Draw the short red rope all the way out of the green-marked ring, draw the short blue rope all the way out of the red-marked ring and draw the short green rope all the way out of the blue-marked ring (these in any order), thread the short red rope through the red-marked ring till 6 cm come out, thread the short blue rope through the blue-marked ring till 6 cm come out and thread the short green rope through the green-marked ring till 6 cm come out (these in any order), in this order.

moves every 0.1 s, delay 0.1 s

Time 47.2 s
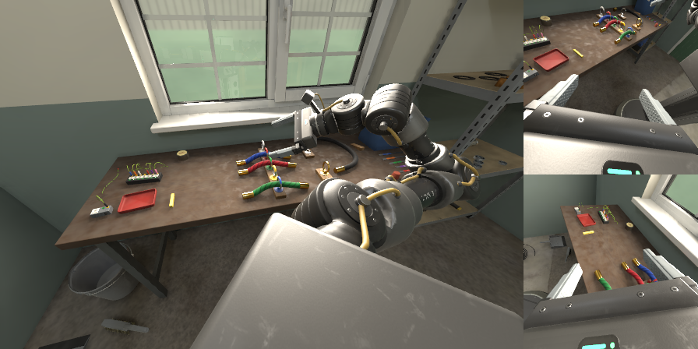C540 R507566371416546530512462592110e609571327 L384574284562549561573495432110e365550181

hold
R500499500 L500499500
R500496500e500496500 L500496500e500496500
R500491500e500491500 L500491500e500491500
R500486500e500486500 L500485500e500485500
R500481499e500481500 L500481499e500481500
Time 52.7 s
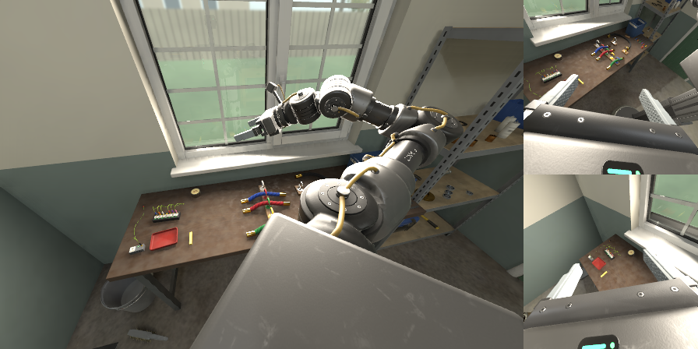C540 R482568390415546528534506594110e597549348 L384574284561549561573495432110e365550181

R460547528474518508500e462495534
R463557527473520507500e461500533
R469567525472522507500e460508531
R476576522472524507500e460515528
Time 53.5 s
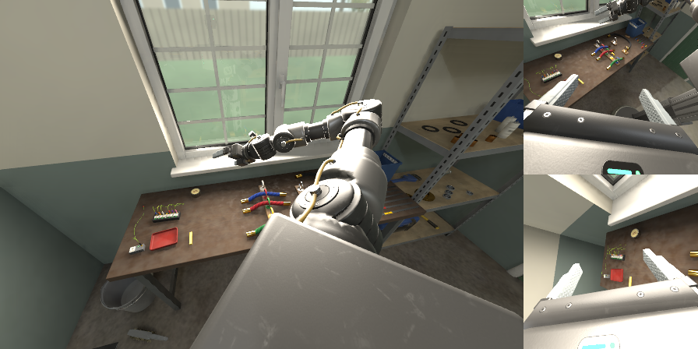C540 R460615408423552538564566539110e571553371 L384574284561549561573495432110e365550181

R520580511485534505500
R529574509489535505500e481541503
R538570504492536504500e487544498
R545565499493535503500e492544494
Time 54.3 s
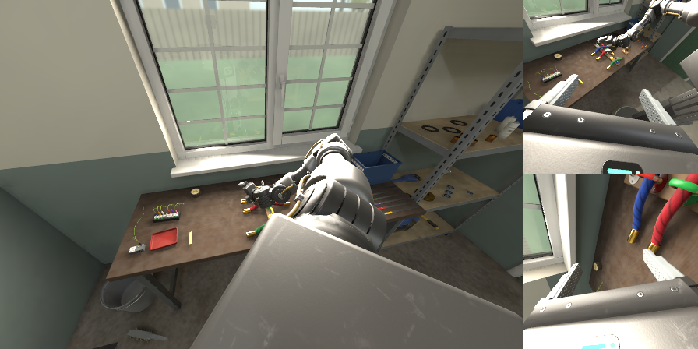C540 R485671410467561572552575460110e558584371 L384574284561549561573495432110e365550181

R536529488498518500500
R529521490499514500500
R519513493500509499500
R510507495500505499500
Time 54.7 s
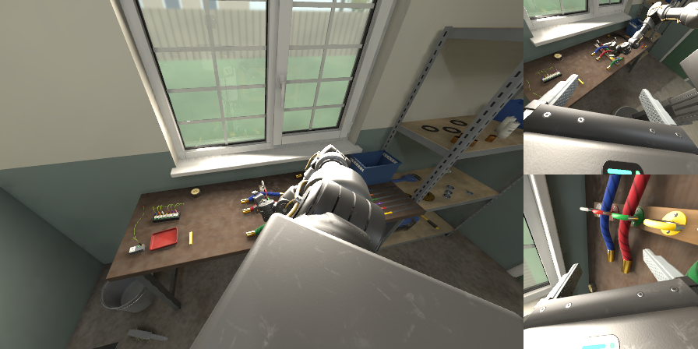C540 R497680406482563576542574448110e558590369 L384574284561549561573495432110e365550181

hold
hold
hold
hold
R500503503500500500460
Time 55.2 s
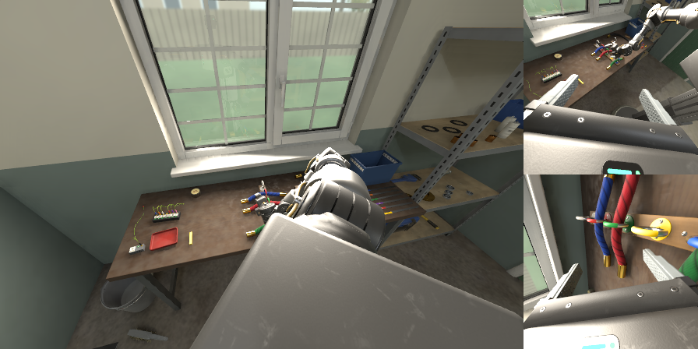C540 R500682404485563576540574446110e558591369 L384574284561549561573495432110e365550181

R499508506500500500460
R498516510500501500460
R496522514
R495527519500501501460
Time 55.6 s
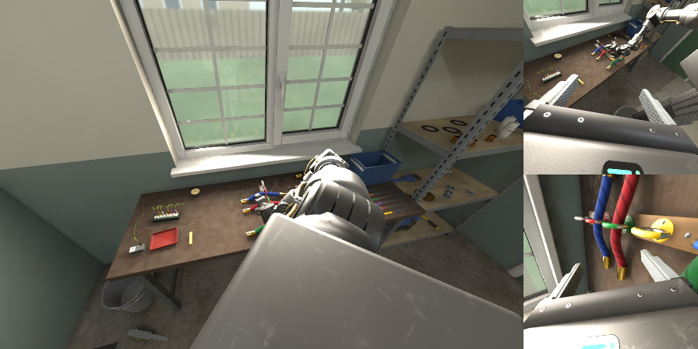C540 R499686407486563576540574446089e556595368 L384574284561549561573495432110e365550181

R495528523500501501469
R495526523
R496522522
R496517518
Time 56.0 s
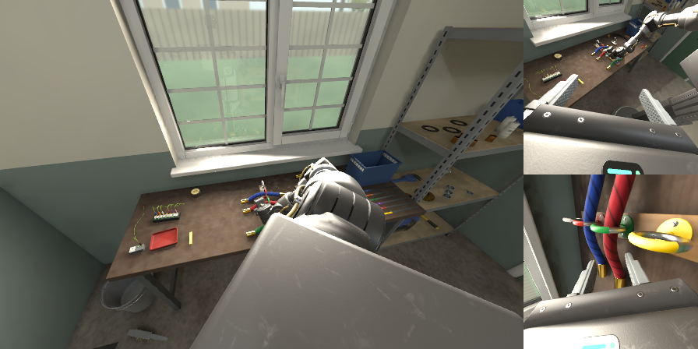C540 R498695415486563577539575446050e553601366 L384574284561549561573495432110e365550181

R497513514
R498508509
R499505506
hold
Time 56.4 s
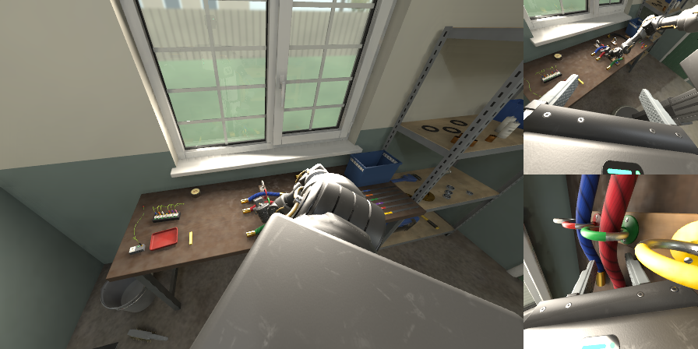C540 R496701420486563577539574446050e549605364 L384574284561549561573495432110e365550181

R500501503500500500460
R500501503500500500460
R500501503500500500460 L500500502
R499501501500500500461
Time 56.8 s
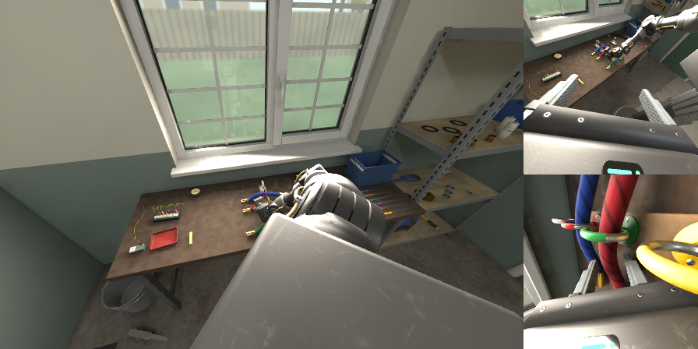C540 R496701421486563576539574445032e549606364 L384574284561549561573495432110e365550181

R500499499
hold
hold
hold
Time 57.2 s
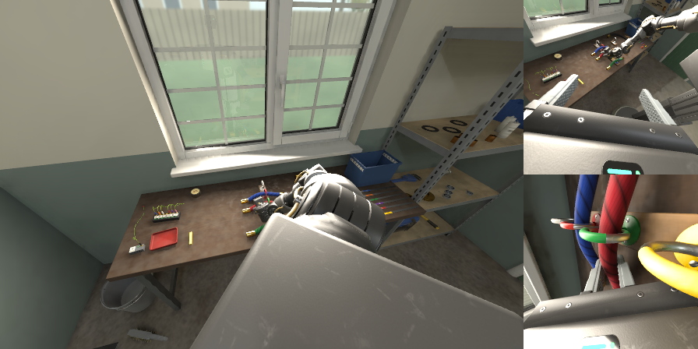C540 R496701421486563576539574446023e549606364 L384574284561549561573495432110e365550182

hold
hold
hold
hold
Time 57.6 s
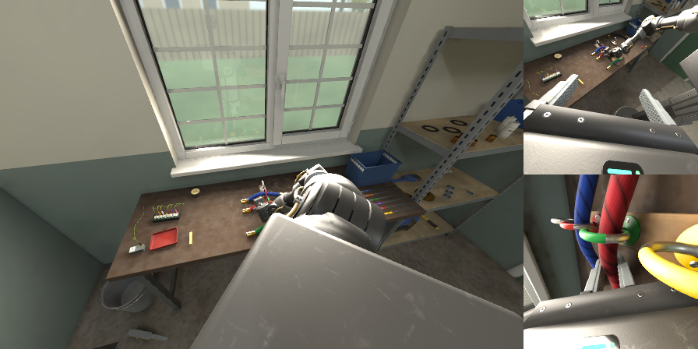C540 R496702421486563576539574445023e549606364 L384574284561549561573495432110e365550181

hold
R497499499
R493497497499501501500
R484495494496501502500
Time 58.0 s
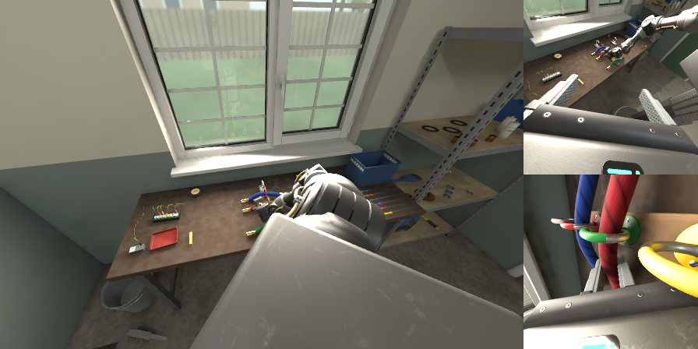C540 R496701421486563576539574445023e548606364 L384574284561549561573495432110e365550181

R476494491494501503500
R467494488491502505500
R460495485488503506500
R454496485485503508500
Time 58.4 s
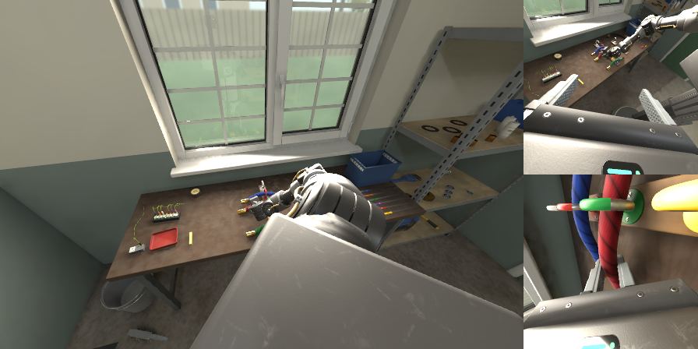C540 R486699418485569571534571438023e546605365 L384574284561549561573495432110e365550181

R451497485483503508500
R450499484482503509500
R450499485482504509500
R454503486483504509500
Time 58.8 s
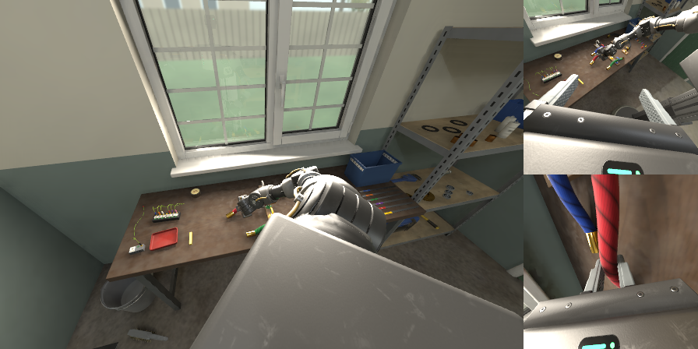C540 R470699413480579558525561425023e540608365 L384574284561549561573495432110e365550181

R457505488484503508500
R465508490487502506500
R473509493490502505500
R483509495494501503500
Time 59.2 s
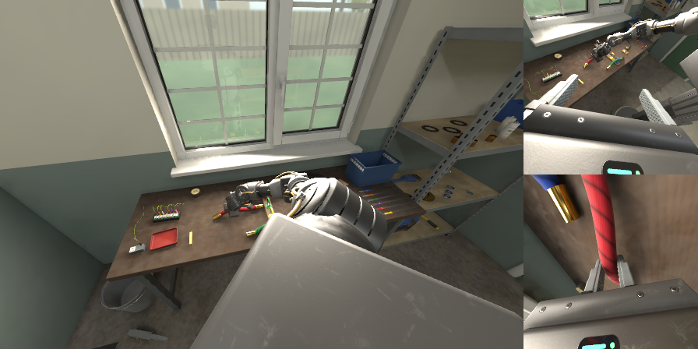C540 R453701409472587540515545412022e526613363 L384574284561549561573495432110e365550181

R491506497497501502527
R497503499
hold
R500500500
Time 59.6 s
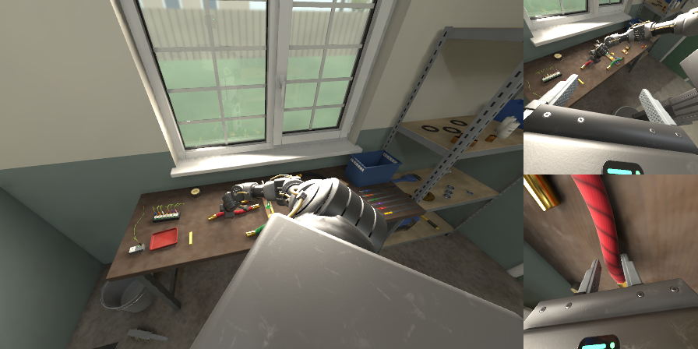C540 R449703408471588537513542410044e524614362 L384574284561549561573495432110e365550181

hold
hold
R500499500
R501495498
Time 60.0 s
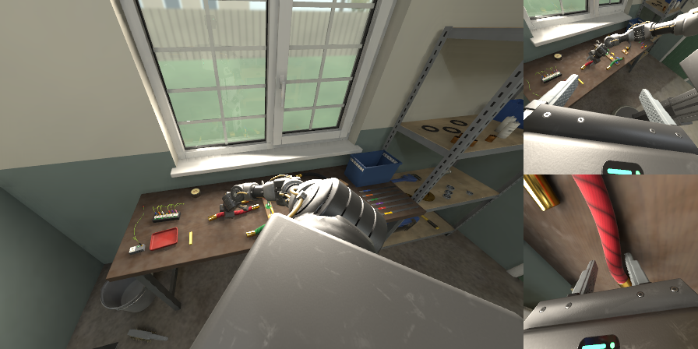C540 R449703408471588537513542410049e524614362 L384574284561549561573495432110e365550181

R503490497501499500500
R508482493502498500500
R513477490504497499500
R523475485506496499500
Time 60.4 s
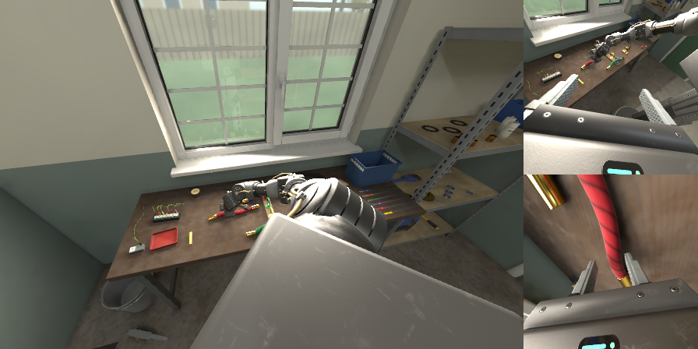C540 R451699406470587538514544411049e527612363 L384574284562549561573495432110e365550181

R532479480507495499500
R543486475509494499500
R549494472510493499500e548477504
R554499470511492498500
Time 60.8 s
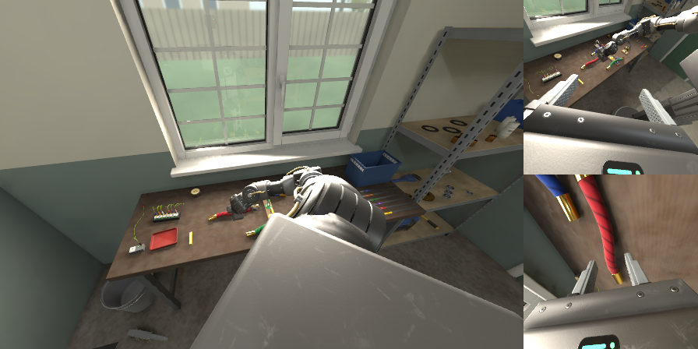C540 R463692398469584545521552417049e542606365 L384574284562549561573495432110e365550181

R555501470511492498500
R555501470511492499500
R555501470512492499500
R556501471512492499500
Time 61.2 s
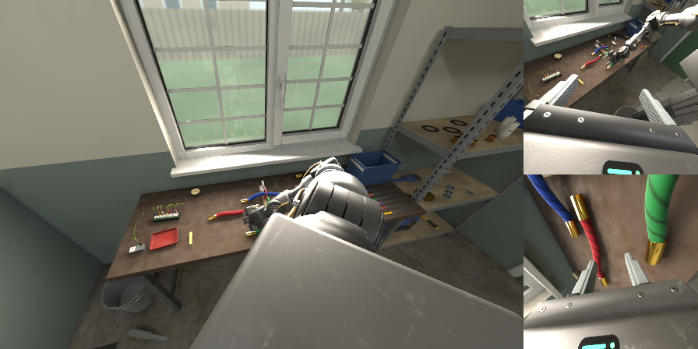C540 R485691385465577554531564430049e561597364 L384574284562549561573495432110e365550181

R556501471512492498500
R551500475511493499500
R543500478510494499500
R532500484508496499500
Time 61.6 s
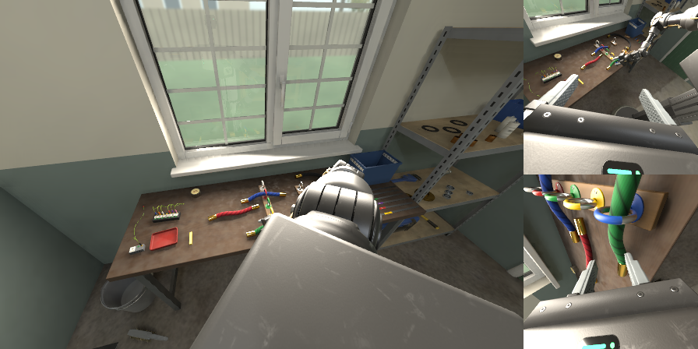C540 R504691375461570560539571442049e570599358 L384574284562549561573495432110e365550181

R521500489506497499500
R511500495
R504500498
hold
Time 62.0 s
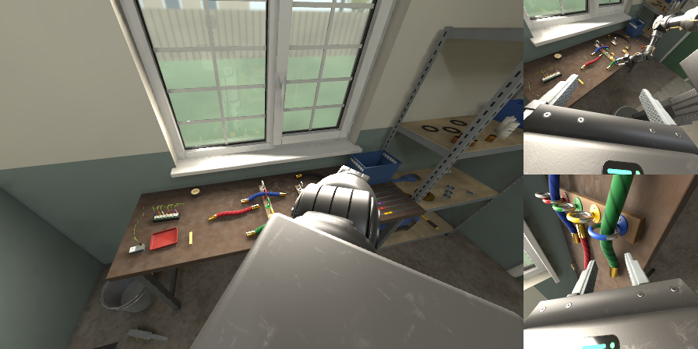C540 R509691372460567562541574446049e573600356 L384574284562549561573495432110e365550181

hold
hold
R499502503
R497504506
R494508511501501500500
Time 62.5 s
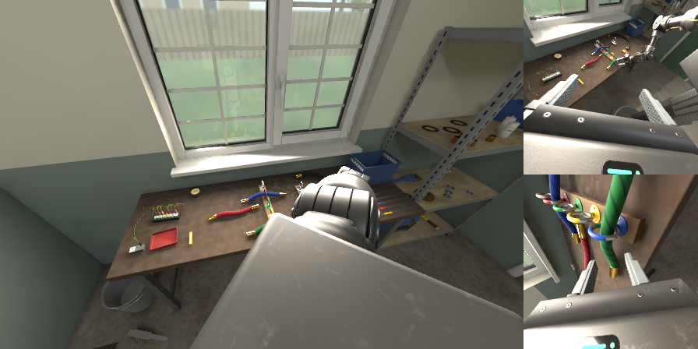C540 R510692372460567562541574446049e573601355 L384574284561549561573495432110e365550181

R491512515
R489515518500502499500
R489516519
R490515517
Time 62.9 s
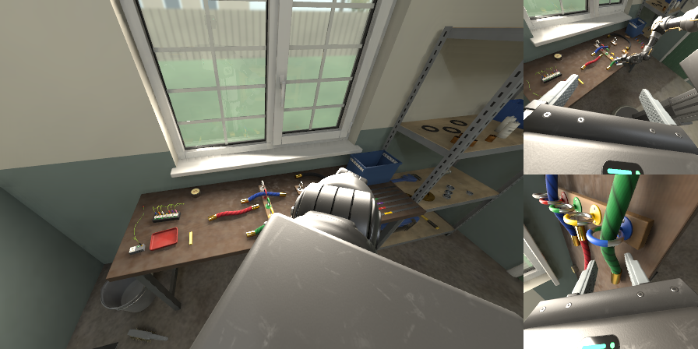C540 R506696378462567564541574446049e569603356 L384574284561549561573495432110e365550181

R492513513
R495509508
R497505505
R499502503
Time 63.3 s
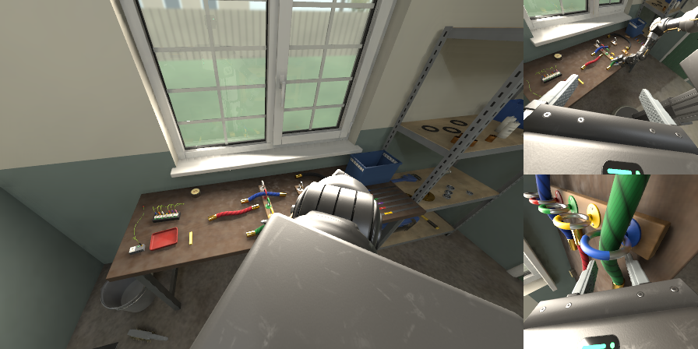C540 R503701382462567563541574446049e567605356 L384574284561549561573495432110e365550181

hold
hold
R500500500500500500460
R500500500500500500460
R500500500500500500460
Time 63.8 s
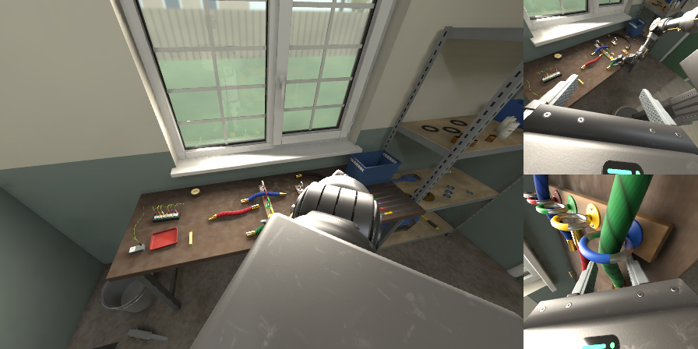C540 R503702383462567564541574446049e567605356 L384574284561549561573495432110e365550181

R500500500500500500460
R500499500500500500468
hold
hold
